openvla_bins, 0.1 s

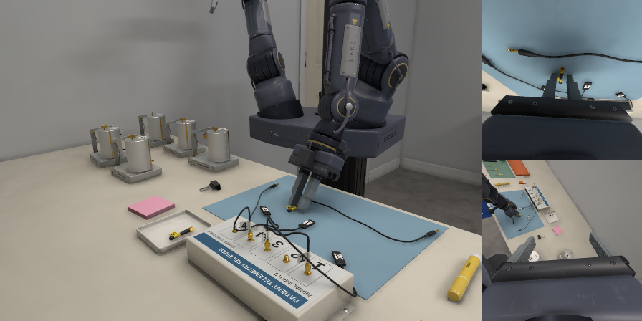R -132 -436 931, -9 82 -57, -92 -29 -28, 110. L 127 92 756, -38 93 1, 56 24 -79, 20. Camera 346, -4 -95 -32

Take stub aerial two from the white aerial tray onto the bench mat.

128 128 128 128 128 128 255 128 127 128 132 129 124 47
